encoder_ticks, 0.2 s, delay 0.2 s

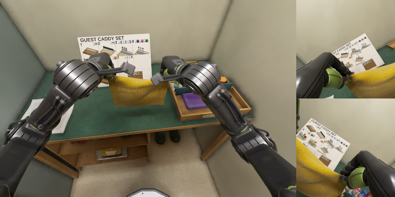R joints 46 21 -37 125 17 -89 43, 514 -56 269, 40 20 -89, 89 16 44, 1, tips 15 35 125, 20 51 126, 4 51 126, -13 46 122, -28 49 109. L joints 52 28 -39 133 12 -108 59, 491 132 296, 44 -7 -90, -89 -17 -42, 1, tips 16 -38 126, 22 -54 127, 4 -53 126, -13 -47 122, -27 -49 109. Torso joints 433. Base. Head 0 48. Camera 102 0 600, 67 0 -75, 0 -100 0
2569,2290,1625,3470,2241,1039,2536,1,15,35,125,20,51,126,4,51,126,-13,46,122,-28,49,109,2639,2363,1602,3561,2188,816,2715,1,16,-38,126,22,-54,127,4,-53,126,-13,-47,122,-27,-49,109,433,0,0,2048,2048,2595

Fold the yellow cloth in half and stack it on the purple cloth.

2569,2290,1625,3470,2241,1039,2536,0,17,60,116,20,37,120,4,42,122,-13,46,122,-28,50,109,2639,2363,1602,3561,2188,816,2715,0,17,-63,116,20,-38,121,4,-46,122,-13,-48,122,-27,-49,109,433,0,0,2048,2048,2595
